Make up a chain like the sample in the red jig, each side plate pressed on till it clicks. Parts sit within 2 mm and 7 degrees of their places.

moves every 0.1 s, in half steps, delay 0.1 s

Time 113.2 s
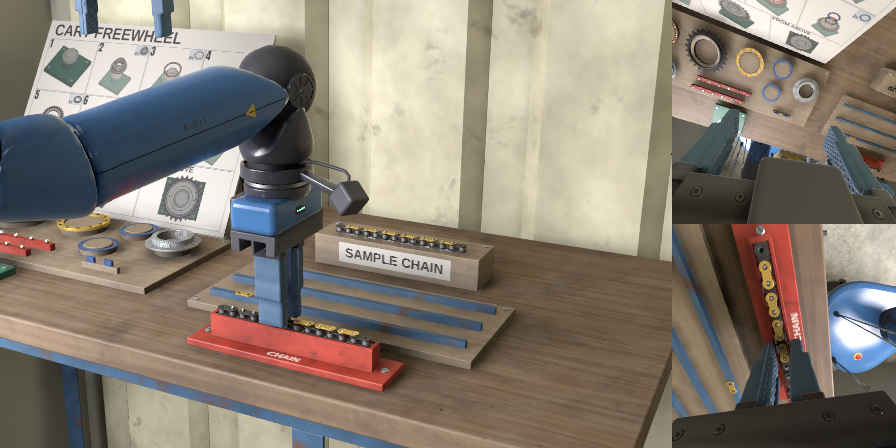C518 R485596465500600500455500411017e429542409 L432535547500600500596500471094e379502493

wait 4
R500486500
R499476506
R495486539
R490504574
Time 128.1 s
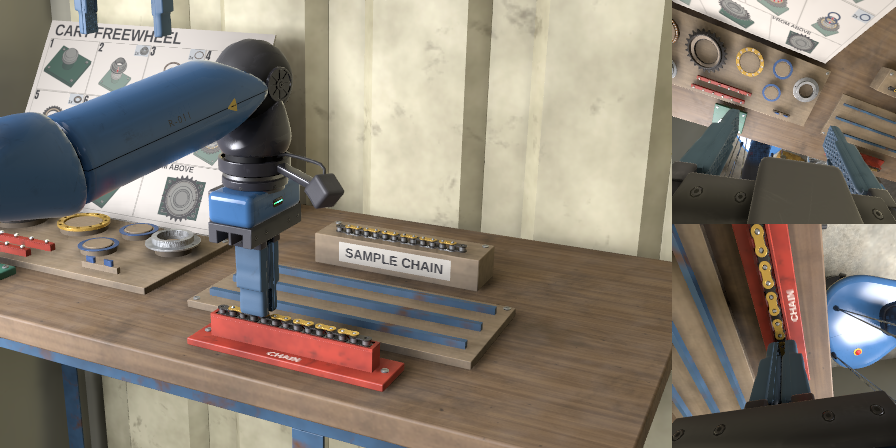C518 R480595468500600500455501411006e428542407 L432535547500600500596500471094e379502493

R499516498
R499522498
hold
hold
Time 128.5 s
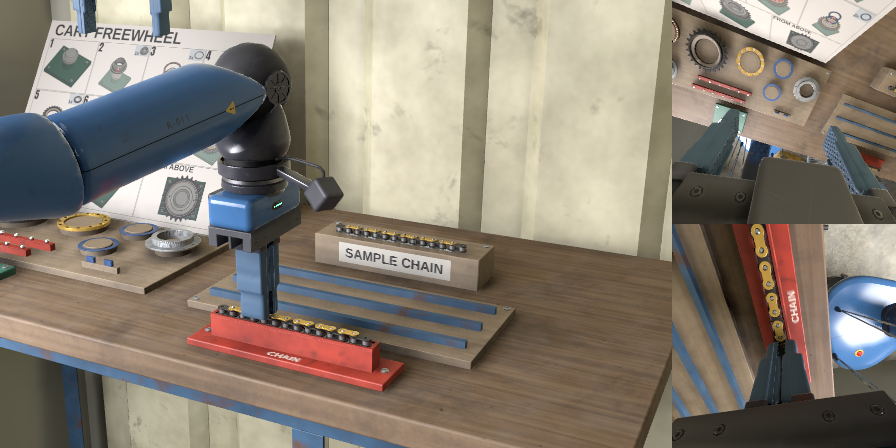C518 R480596468501600501455501411006e428542407 L431535547500600500596500471094e379502493

hold
R499508498
R499496498
R499490498
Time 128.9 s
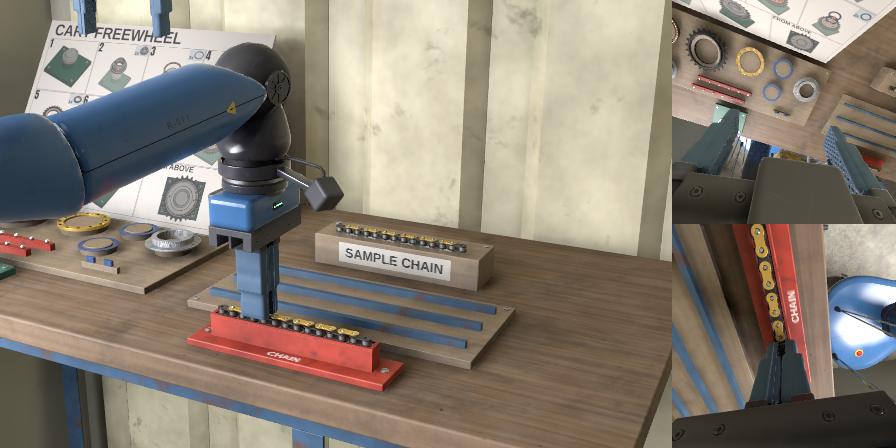C518 R480596468501600501455501411006e428542407 L432535547500600500596500471094e379502493

R503486498
R521492488
R536500481
R528506488
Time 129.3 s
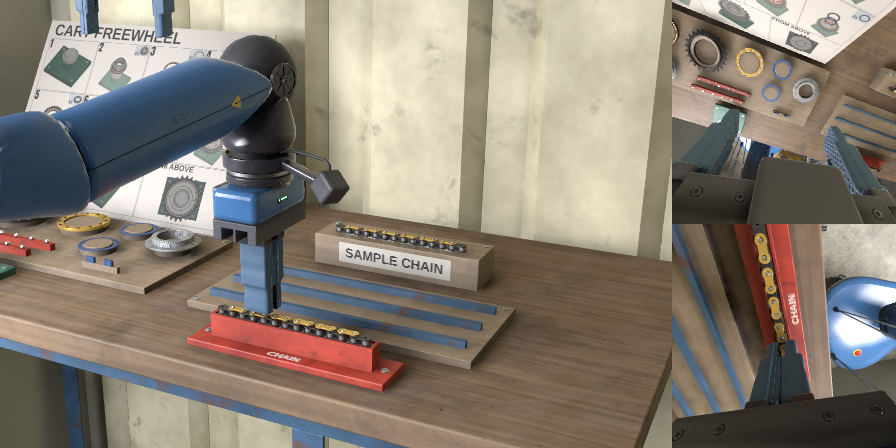C518 R482594467500600500455500411006e428542408 L432535548500600500596500471094e379502494

R510510497
R503512500
R500512500
R499516498
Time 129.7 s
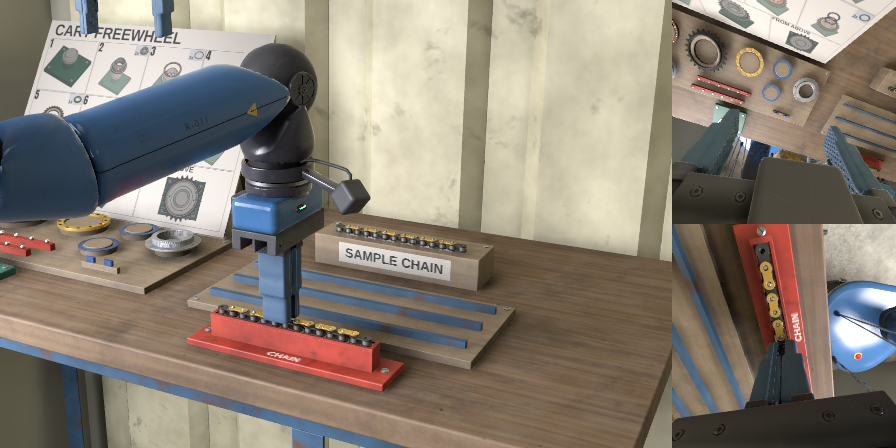C518 R486596465500600500455500411006e429542409 L432535547500600500596500471094e379502493

R499522498
hold
hold
hold
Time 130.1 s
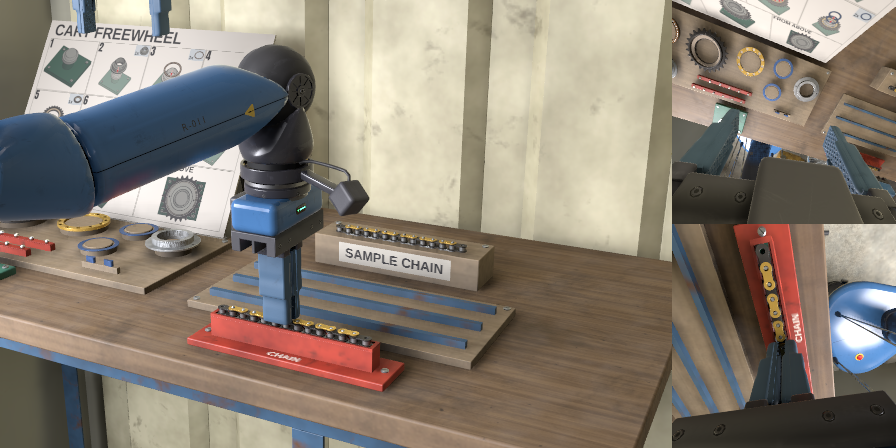C518 R486596465501600501455501411006e429542409 L431535547500600500596500471094e379502493

hold
R499508498
R499496498
R497488500
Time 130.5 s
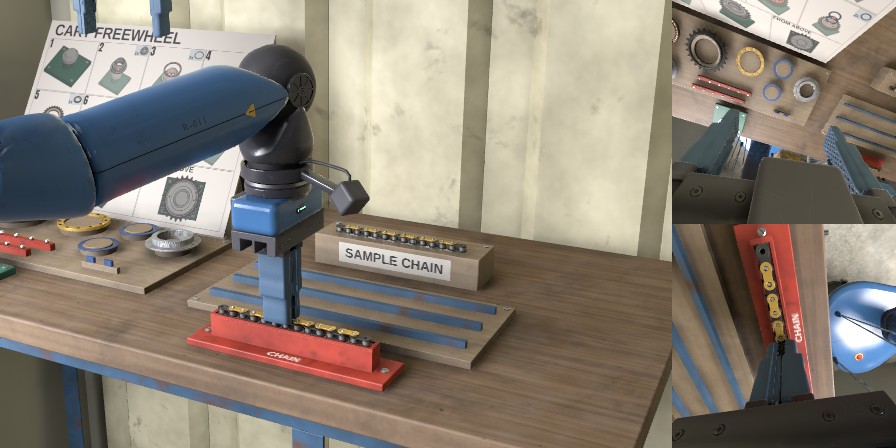C518 R486596465501600501455501411006e429542409 L431535547500600500596500471094e379502493

R502486499
R521494488
R538500480
R527506486
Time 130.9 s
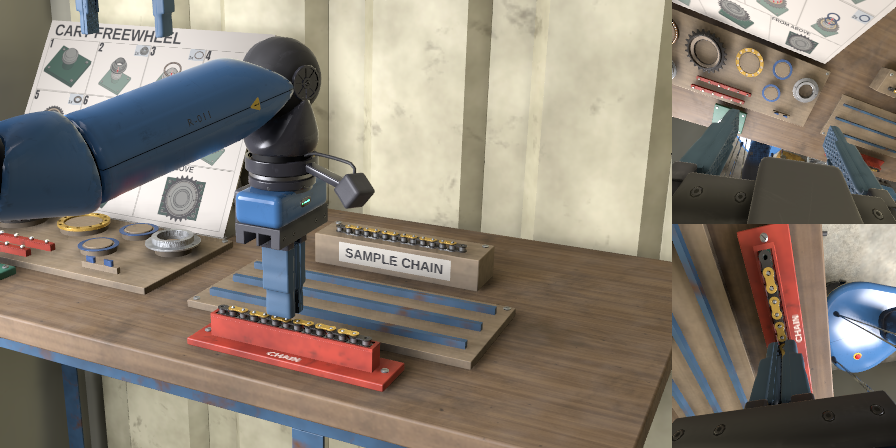C518 R488594464500600500455500411006e429542409 L432535548500600500596500471094e379502494

R510510497
R503512500
R500512500
R499516498
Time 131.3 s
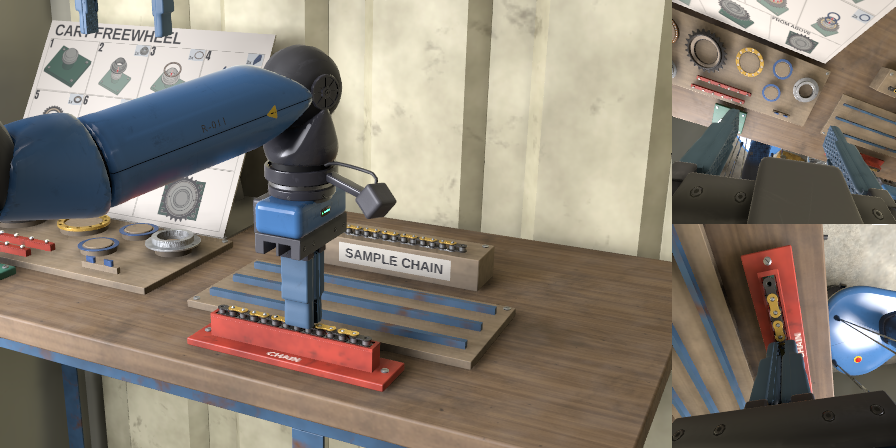C518 R491596462500600500455500411006e431542410 L432535547500600500596500471094e379502493

R499522498
hold
hold
hold
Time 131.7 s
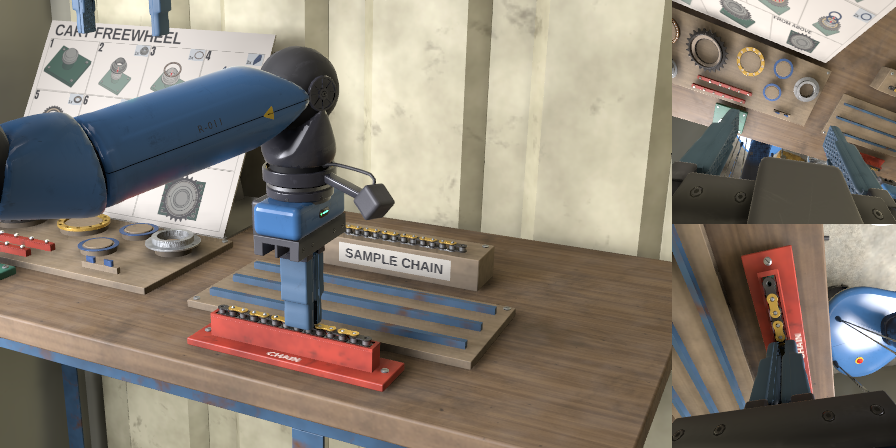C518 R491596462501600501455501411006e431542410 L431535547500600500596500471094e379502493

R500508500
R500496500
R500488500
R503486498
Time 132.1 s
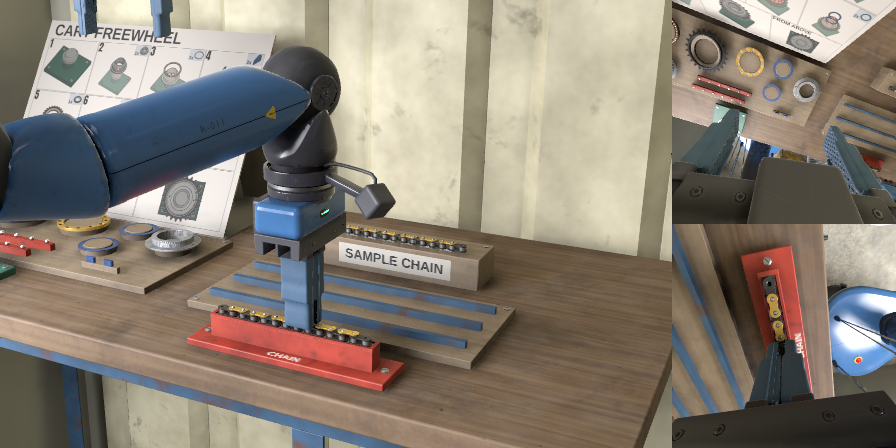C518 R491596462500600500455500411006e431542410 L432535547500600500596500471094e379502493

R518492488
R535500480
R527506486
R512510496
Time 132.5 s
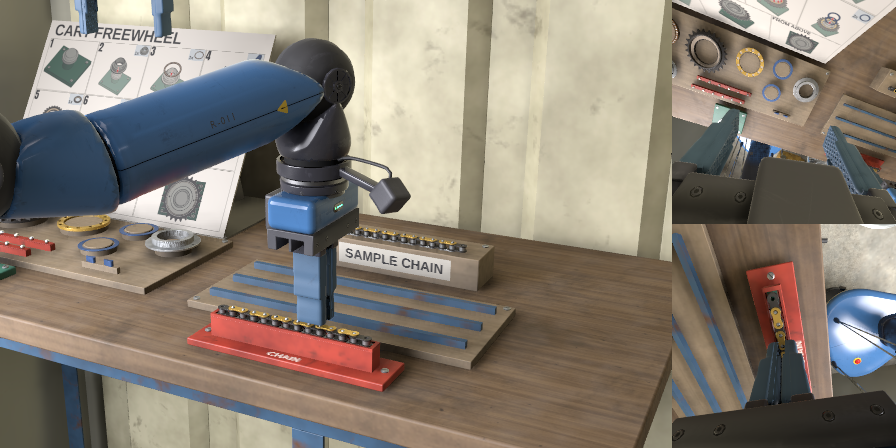C518 R495594460500600500455500411006e432542411 L432535547500600500596500471094e379502494

R503512500
R500514500
R498516501
R499520498
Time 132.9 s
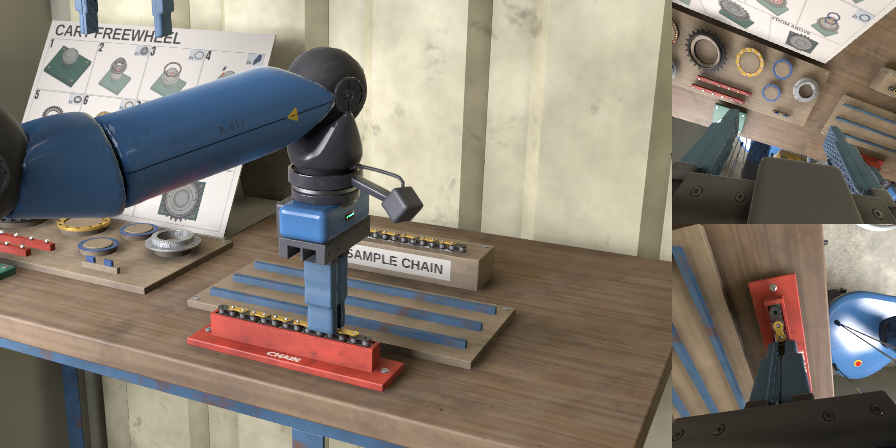C518 R497596459500600500455501411006e433542412 L432535547500600500596500471094e379502493

R499522498
hold
hold
R498508501
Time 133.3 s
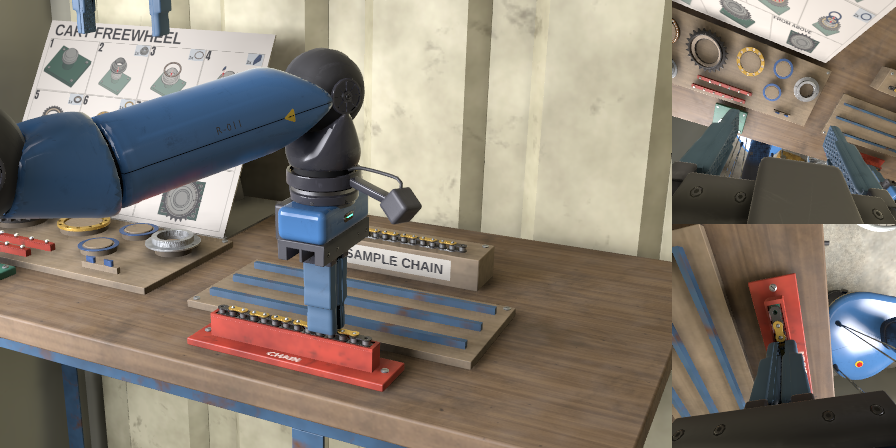C518 R497596459501600501455501411006e433542412 L431535547500600500596500471094e379502493

R498494501
R500488500
R503488498
R518494488
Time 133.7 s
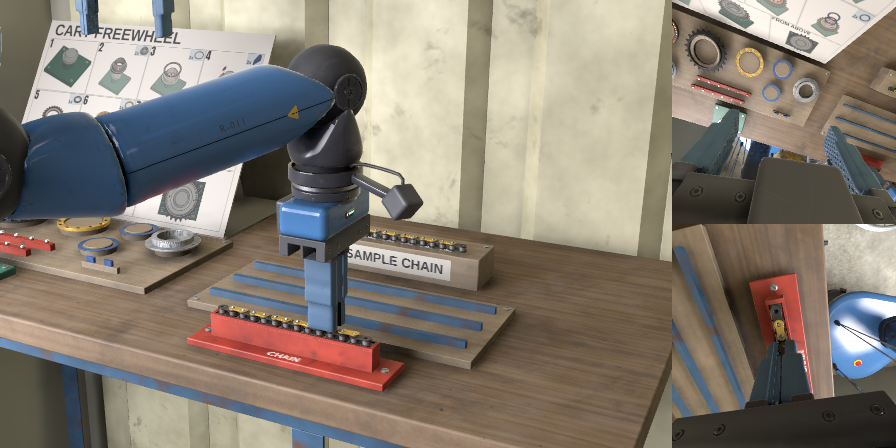C518 R497595459500600500455500411006e433542412 L432535548500600500596500471094e379502493

R535500480
R529506485
R512510496
R503512500
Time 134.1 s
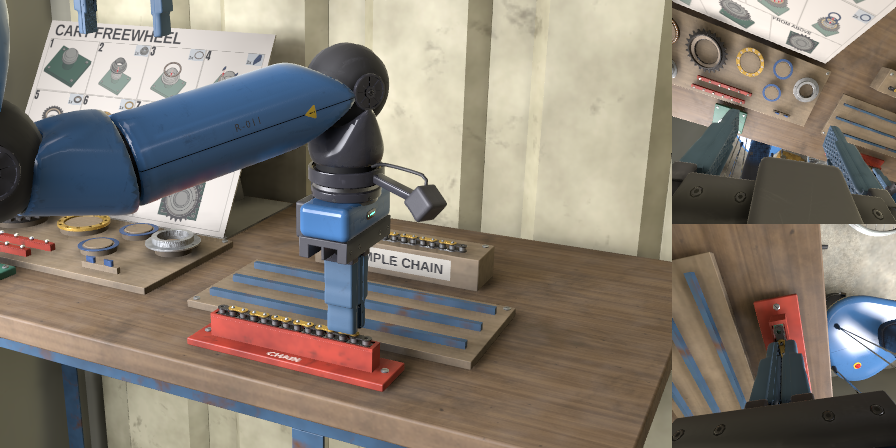C518 R502595456500600500455501411006e435542413 L432535547500600500596500471094e379502493

R498512501
R497516500
R497522500
hold
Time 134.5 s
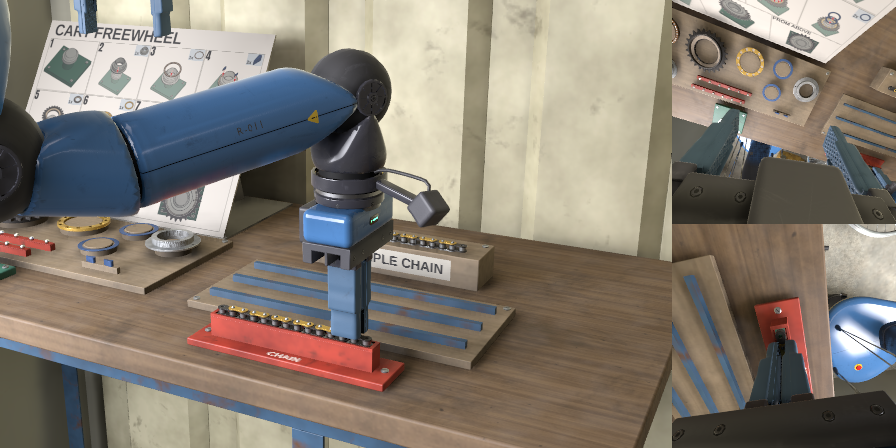C518 R503596456501600501455501411006e436542413 L432535547500600500596500471094e379502493

hold
hold
R497506500
R497490500
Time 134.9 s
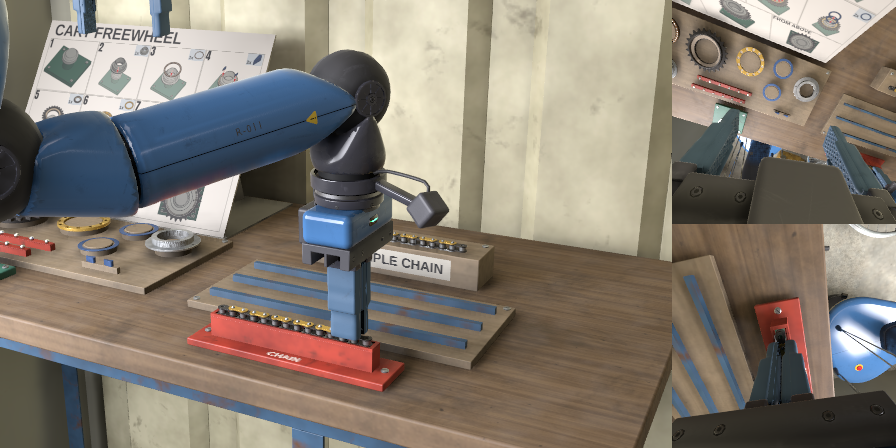C518 R503596456501600501455501411006e436542413 L431535547500600500596500471094e379502493

R500476500
R498460501500500500540
R490438503500500500540
R482424506500500500540
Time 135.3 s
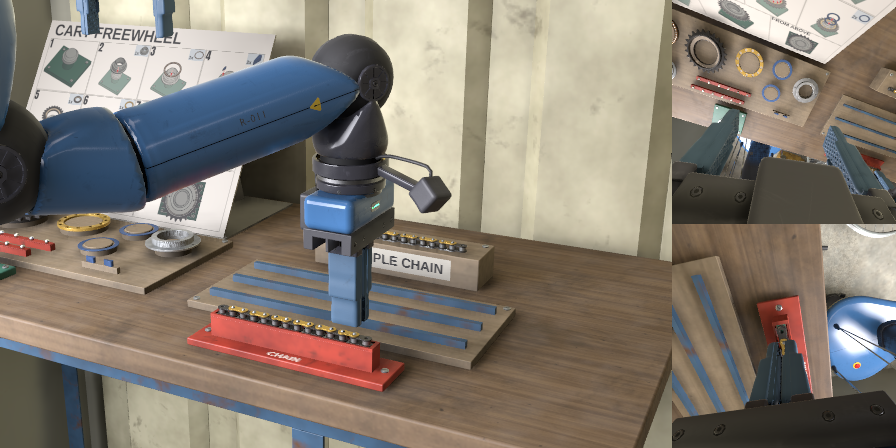C518 R503591457500600500455500411006e436542413 L432535548500600500596500471094e379502494

R488440504500500500540
R496468501498500501540
R500488500498500501540
R501496502501500502540
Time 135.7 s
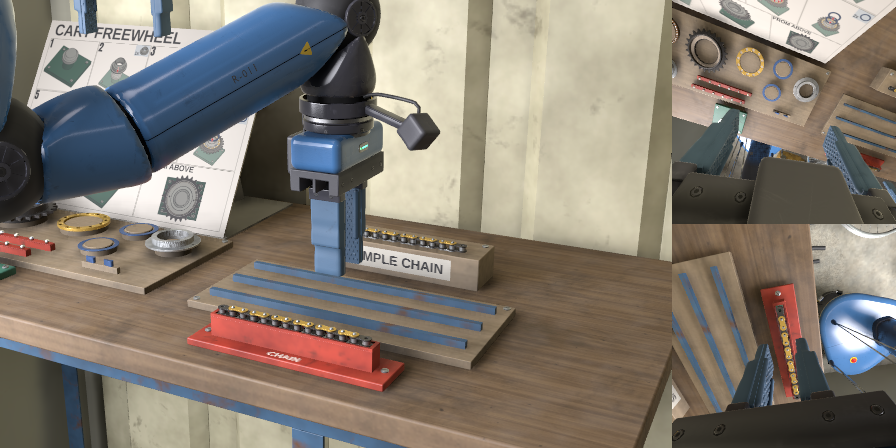C518 R500579457501600500455500411034e437542414 L432535547500600500596500471094e379502493

R500500500501500502540
R499500498500500500540
R499500498500500500540
R499500498500500500537
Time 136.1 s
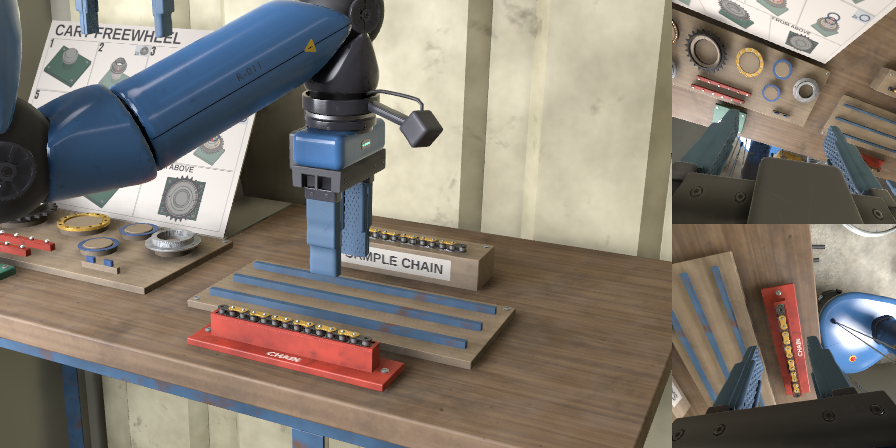C518 R500578458500600500455500411057e437542414 L432535547500600500596500471094e379502493

hold
hold
hold
hold
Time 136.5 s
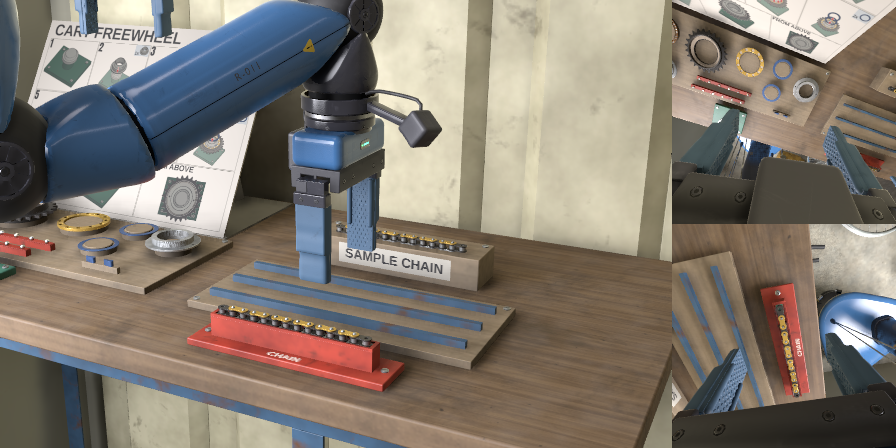C518 R500578457500600500455500411093e437542414 L432535548500600500596500471094e379502493

hold
hold
hold
hold
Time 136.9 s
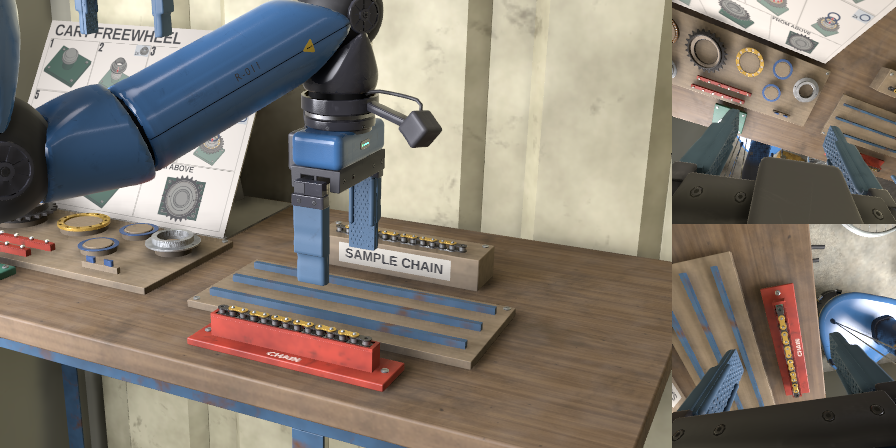C518 R500578457500600500455500411094e437542414 L432535547500600500596500471094e379502493

hold
hold
hold
hold
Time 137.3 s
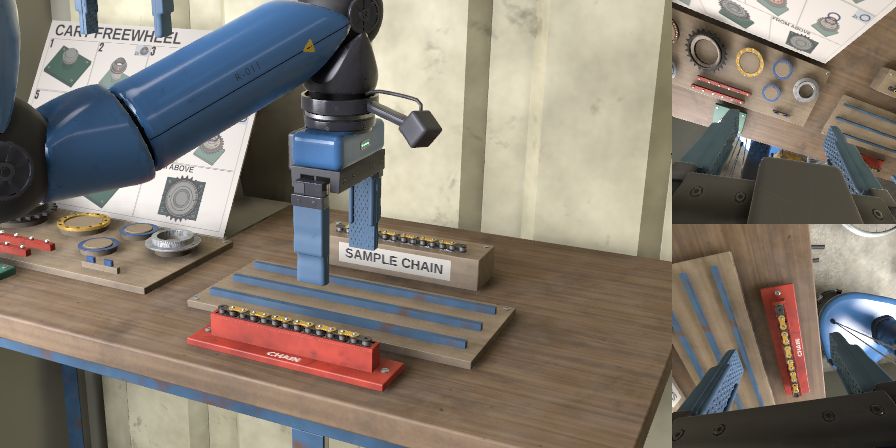C518 R500578457500600500455500411094e437542414 L432535547500600500596500471094e379502493

done
